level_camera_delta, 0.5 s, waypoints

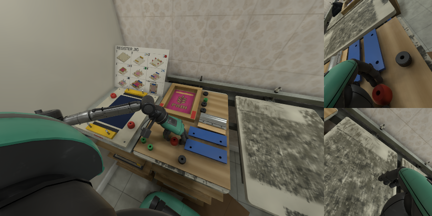R 509 329 87, 2 100 0, 50 -1 87, 96, tips 15 -12 123, 21 106 124, 4 106 125, -13 107 122, -28 104 102. L 37 460 248, 0 100 -1, -98 0 20, 44, tips 15 -17 124, 24 -77 125, 6 -76 125, -10 -40 66, -21 -39 60. Base. Head 30 38. Camera 1286, -3 71 71, 100 5 0

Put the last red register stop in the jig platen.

R500499500499499500500 L501500499499500500487t500493500i500507500m500507500r500500500l500499499 B500500500
